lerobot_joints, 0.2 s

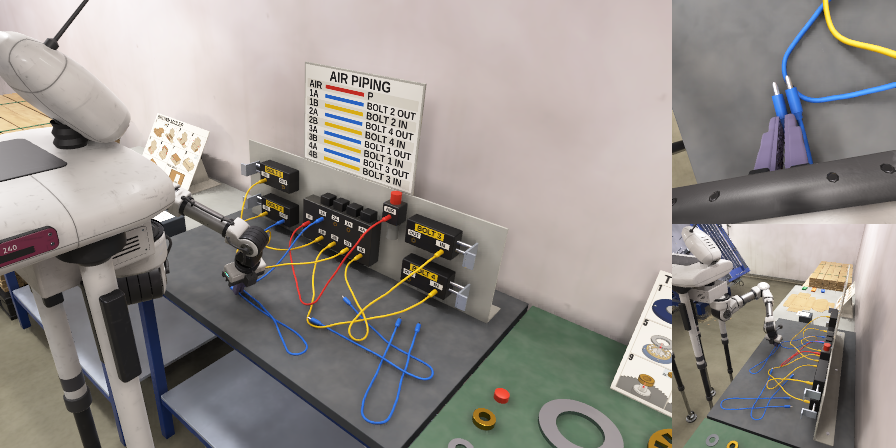R joints -68 102 106 136 -75 -92 -150, 583 114 870, 5 42 -91, 99 -15 -1, 4. Torso joints 649. Base. Camera -150 -853 1705, 69 57 -46, 65 -76 4
{"j1.pos": -68.1, "j2.pos": 102.5, "j3.pos": 106.1, "j4.pos": 135.7, "j5.pos": -74.8, "j6.pos": -91.6, "j7.pos": -149.8, "grip.pos": 4, "t1.pos": 649.4, "forward.pos": 0.0, "left.pos": 0.0, "turn_left.pos": 0.0}

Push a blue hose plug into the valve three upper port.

{"j1.pos": -67.7, "j2.pos": 102.4, "j3.pos": 105.5, "j4.pos": 137.4, "j5.pos": -75.6, "j6.pos": -92.7, "j7.pos": -152.2, "grip.pos": 0, "t1.pos": 649.3, "forward.pos": 0.2, "left.pos": -0.1, "turn_left.pos": 0.0}
